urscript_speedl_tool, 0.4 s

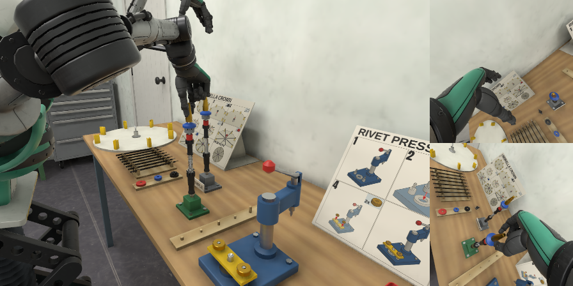R -71 156 743, 0 100 -1, 29 0 96, 10, tips 15 29 124, 15 65 126, 6 43 74, -10 40 66, -22 39 59. L -69 -66 1011, 0 100 0, -90 0 -44, 96, tips 15 12 123, 21 -106 124, 4 -106 125, -13 -107 122, -28 -104 102. Base. Camera 468, 0 32 95, 100 1 0

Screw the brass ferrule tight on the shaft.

speedl(in_tool([0.000, 0.002, 0.000, 0.00, 0.00, 0.02]), a=5) # right
rq_move(244) # right
set_thumb([0.000, 0.013, 0.000]) # right
set_index([0.003, -0.017, 0.000]) # right
set_middle([0.000, 0.000, 0.000]) # right
set_ring([0.000, 0.000, 0.000]) # right
set_little([0.000, 0.000, 0.000]) # right
speedl(in_tool([0.000, 0.000, 0.000, 0.00, 0.00, 0.00]), a=5) # left
rq_move(0) # left
set_thumb([0.000, 0.000, 0.000]) # left
set_index([0.000, 0.000, 0.000]) # left
set_middle([0.000, 0.000, 0.000]) # left
set_ring([0.000, 0.000, 0.000]) # left
set_little([0.000, 0.000, 0.000]) # left
set_base([0.000, 0.000, 0.000])
